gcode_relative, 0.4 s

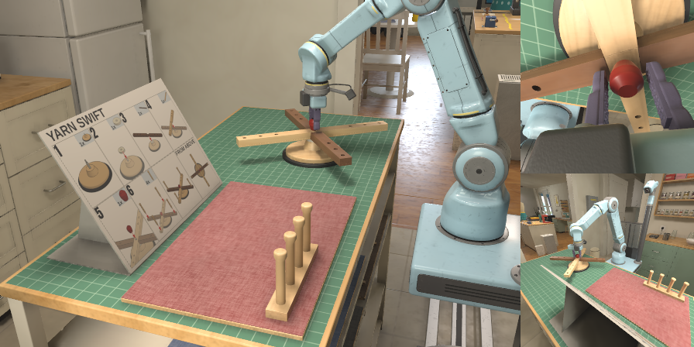R 483 -117 100, 0 0 -100, 49 -87 0, 37. Base. Camera 152 1213 551, 32 -86 -40, -94 -34 -2

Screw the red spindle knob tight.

G91 G1 X-7.2 Y-10.6 Z0.6 A0.0 B0.2 C43.3 S36.6
